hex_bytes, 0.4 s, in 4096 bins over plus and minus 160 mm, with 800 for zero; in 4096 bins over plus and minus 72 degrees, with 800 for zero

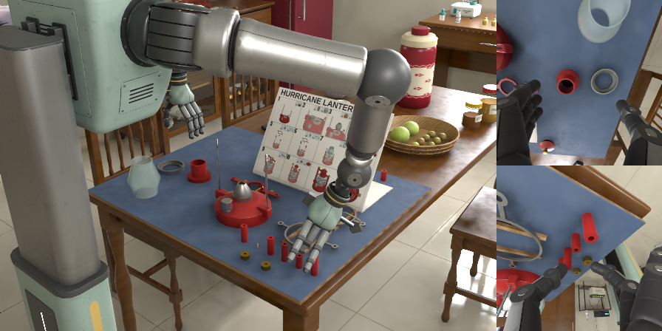R 109 773 1133, -49 87 10, -20 0 -98, 33, tips 0 -27 145, 23 101 131, 0 25 146, -23 103 129. L -232 666 1638, 0 100 0, -79 0 61, 111, tips 0 65 145, 23 -64 147, 0 -64 146, -23 -64 147. Base. Camera 863, -1 44 90, 100 3 0

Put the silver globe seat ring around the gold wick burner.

800800800800800800BC9800800800800800800800800800800800800760B0BBF280380583D1CF800800800800800800800800800800800800800800800
